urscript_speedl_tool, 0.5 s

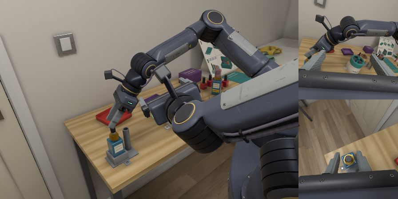R -159 392 597, -57 80 -19, -31 0 95, 40. L 19 241 495, -22 16 96, 92 -30 26, 110. Base. Camera 564, -3 47 88, 100 7 0

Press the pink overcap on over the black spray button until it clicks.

speedl(in_tool([0.000, 0.084, -0.097, 0.08, -0.05, -0.10]), a=5) # right
rq_move(128) # right
speedl(in_tool([0.000, 0.000, -0.001, 0.00, 0.00, 0.00]), a=5) # left
rq_move(0) # left
set_base([0.000, 0.000, 0.000])
